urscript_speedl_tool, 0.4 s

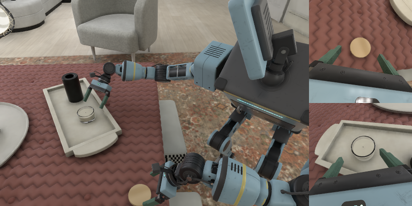R -337 688 884, -39 64 -66, -87 -1 50, 110. L -15 700 395, -63 77 12, 20 1 98, 110. Camera 781, 0 61 79, 100 0 0

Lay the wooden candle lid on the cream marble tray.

speedl(in_tool([0.109, -0.195, 0.032, 0.18, -0.09, -0.15]), a=5) # right
rq_move(1) # right
speedl(in_tool([-0.123, -0.040, -0.186, 0.19, 0.00, -0.21]), a=5) # left
rq_move(1) # left
